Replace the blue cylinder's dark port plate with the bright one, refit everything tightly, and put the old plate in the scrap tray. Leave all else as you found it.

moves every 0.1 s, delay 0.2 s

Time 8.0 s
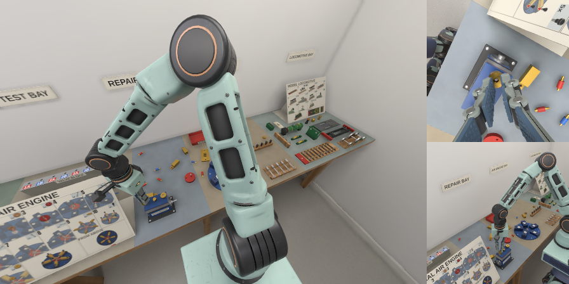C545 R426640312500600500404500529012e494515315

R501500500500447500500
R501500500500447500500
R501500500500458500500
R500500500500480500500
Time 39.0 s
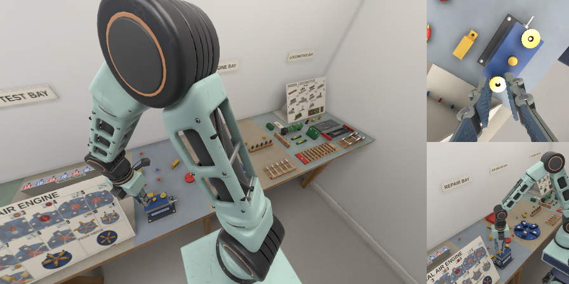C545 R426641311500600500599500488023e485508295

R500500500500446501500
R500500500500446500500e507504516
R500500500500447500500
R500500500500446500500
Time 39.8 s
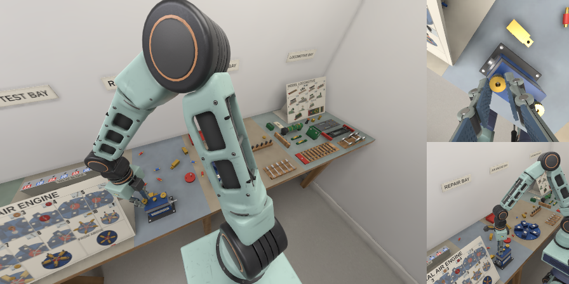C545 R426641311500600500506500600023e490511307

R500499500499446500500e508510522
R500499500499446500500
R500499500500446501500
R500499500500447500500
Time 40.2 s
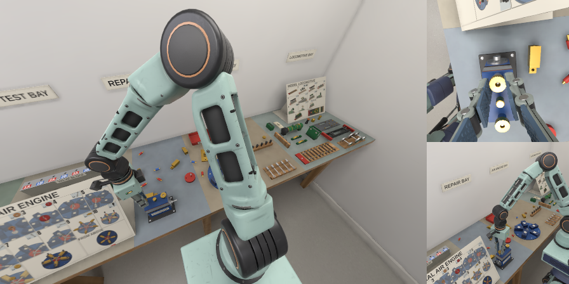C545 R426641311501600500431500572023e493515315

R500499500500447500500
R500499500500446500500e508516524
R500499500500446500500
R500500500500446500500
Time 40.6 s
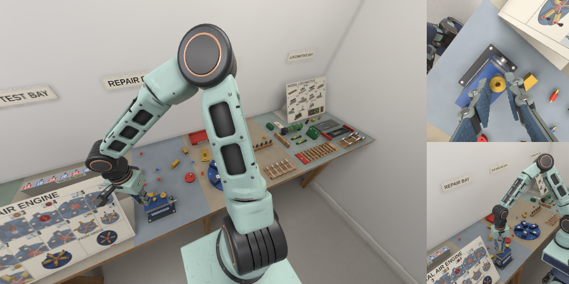C545 R426640311500600500400500500023e497521324

R500500500500450500500
R500499500500469500500
hold
hold
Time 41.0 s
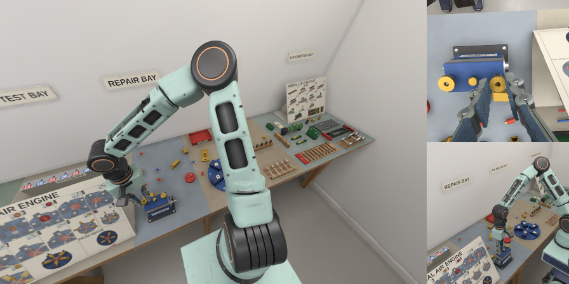C545 R426640311500600500427500432023e499527331

hold
R500500500500500500500
R500499500
R501493500
R502486501500503500500
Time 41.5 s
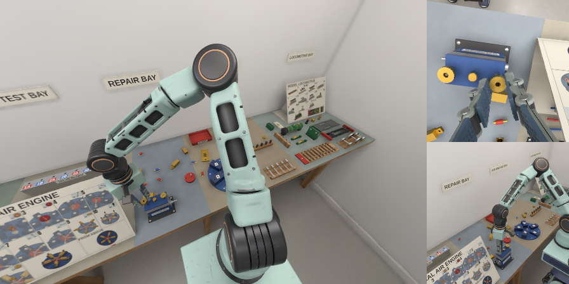C545 R426640311500600500430500429023e499527331

R507481504500511500500
R514481507500522500500
R523488512500534500500
R528496515500544500500e524480479
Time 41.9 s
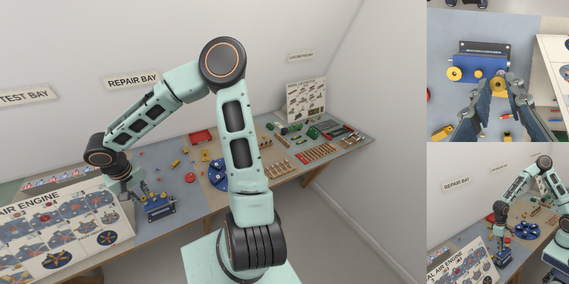C545 R429633313500600500419500442023e505521327

R530500517499549499500
R530500517499549499500
R530500516500548499500
R531500516500548499500
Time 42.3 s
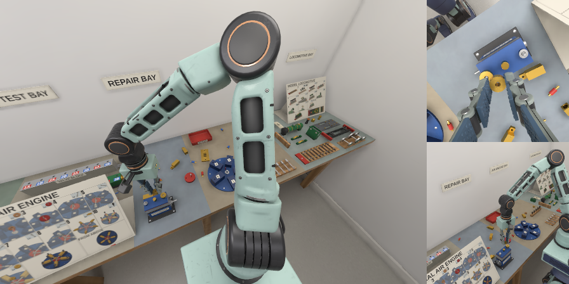C545 R442631319500600500400500508023e515512317

R531501517500549500500
R531504517500548499500
R528512515500544499500
R525522514501540499500
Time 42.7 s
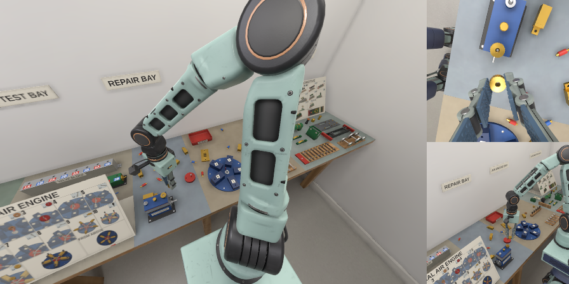C545 R455632326500600499432500573023e518505304

R518537510501529499500
R510549506500516500500
R503554503500506500500
R500551500e472525536
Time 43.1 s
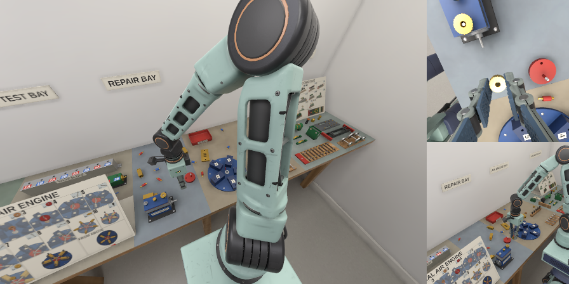C545 R464648331500600499470501595023e514509311

R500540498
R500527499
R499517499
R499512500
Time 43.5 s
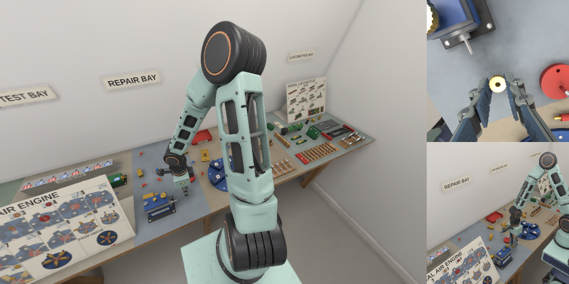C545 R464665331500600499471501596023e504518322

hold
R500501500500500500514
hold
hold
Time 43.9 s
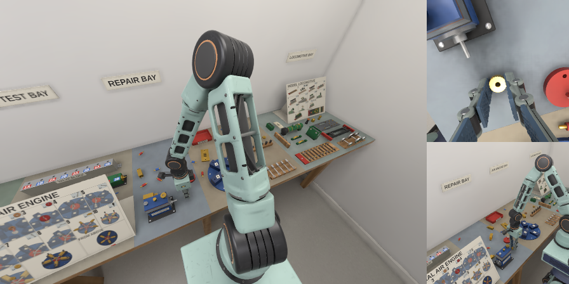C545 R464669331500600500471500596023e501519324

hold
hold
hold
R500491500
R500480500
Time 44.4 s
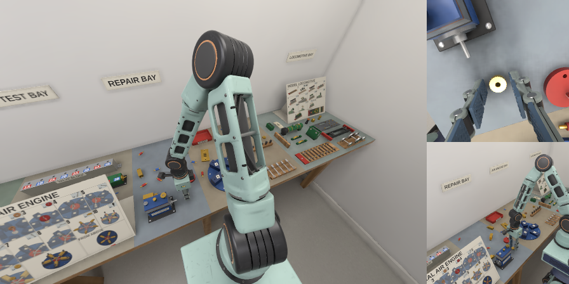C545 R464669331500600500471500596037e501519324

R501464500
R500449500
R500441499500502500500
R499440499500506500500
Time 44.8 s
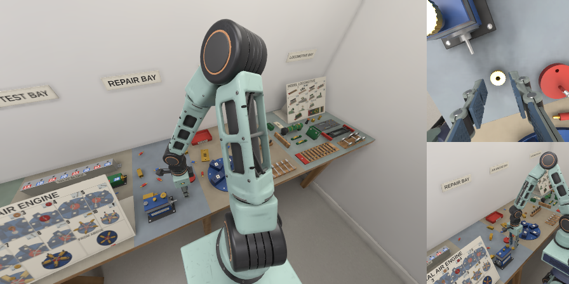C545 R464660331500600500471500596037e508514319

R494450496499521500500
R489464493499538500500
R486479492499548500500e492493477
R486490492499551500500
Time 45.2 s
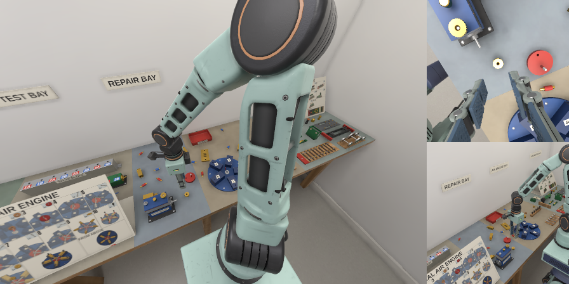C545 R462633330500600501494499600037e514502293

R487497493499552500500
R487500492499553500500
R486500491500553500500
R486500491500553500500
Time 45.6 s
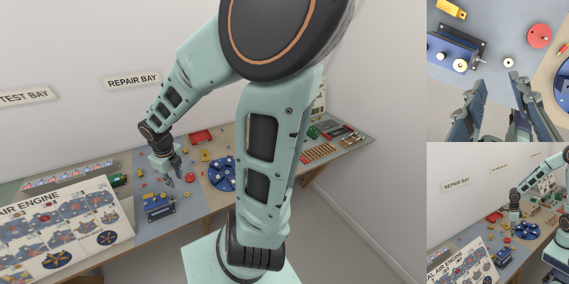C545 R457629326500600500565500576037e510501290

R487500492500553500500
R487500492500553500500
R487500491500554500500
R487502491500553500500
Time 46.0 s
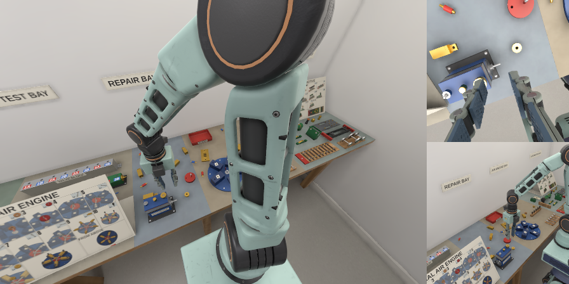C545 R451629323500600500600500506037e506501289

R487510493500550500500
R488518494500545500500e487506514
R493522496500528501500
R498522498500512501500
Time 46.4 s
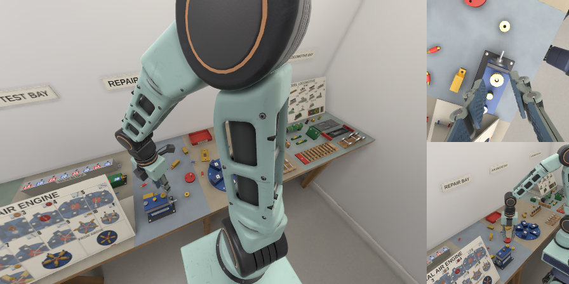C545 R445632319501600500576499435037e501502292

R500517499
R500512500
R500506500
hold
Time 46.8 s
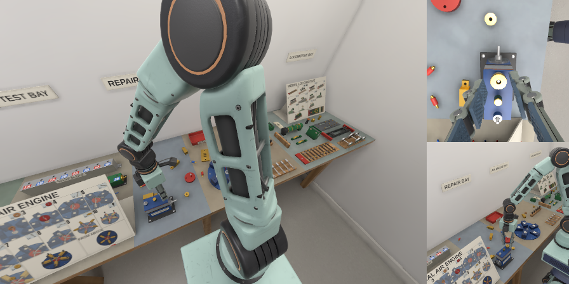C545 R444641318500600500563500422037e497505297

hold
R500500500500500500475
hold
hold
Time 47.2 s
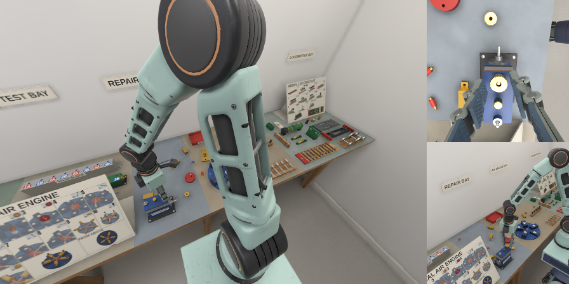C545 R443642318500600500563500422037e497505297

hold
hold
hold
R499500501500499500500
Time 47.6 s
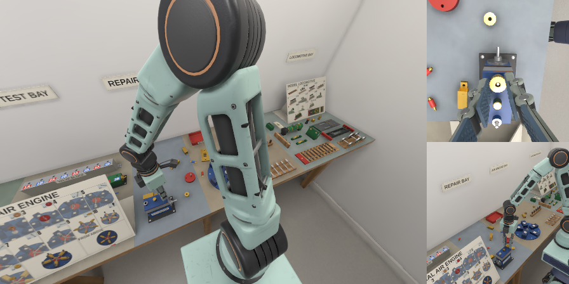C545 R444642318500600500563500422023e497505297

R499500501500492500500
R499500501501481500500
R499500501501465500500
R499500501500453500500
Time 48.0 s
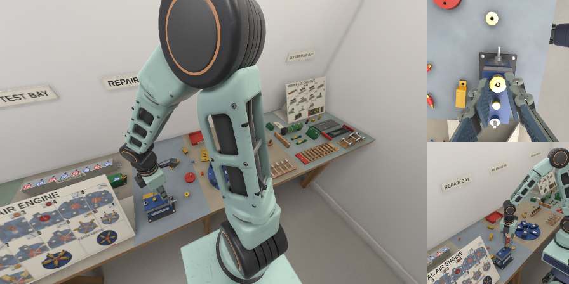C545 R444642318500600500572500431023e497505298

R499500501500447500500e509504515
R499500501500445501500
R500500501500445501500
R500500501500446500500
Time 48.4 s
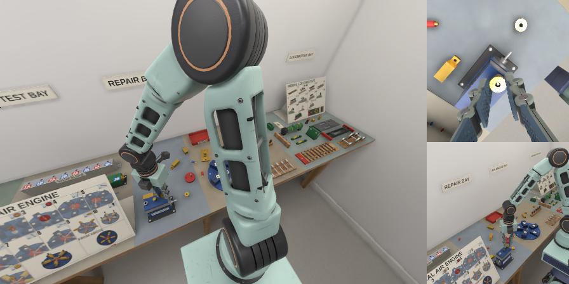C545 R444642318500600500599500489023e499506301

R500500500500445500500e510506518
R500500500500446500500
R500500500500446500500
R500500500500446500500
